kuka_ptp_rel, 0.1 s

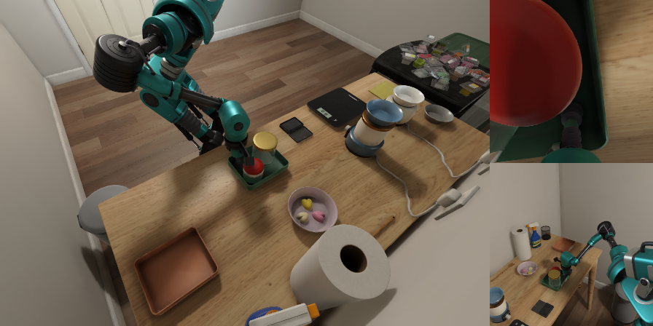R joints 72 105 -71 127 74 -58 -108, 315 -477 763, 8 -8 -99, -68 -74 1, 0. Torso joints 334. Camera 394 -907 1357, -8 60 -80, 98 18 3

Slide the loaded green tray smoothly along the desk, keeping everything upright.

PTP_REL {A1 -0.44, A2 1.93, A3 -1.17, A4 0.17, A5 0.40, A6 2.05, A7 -1.41}
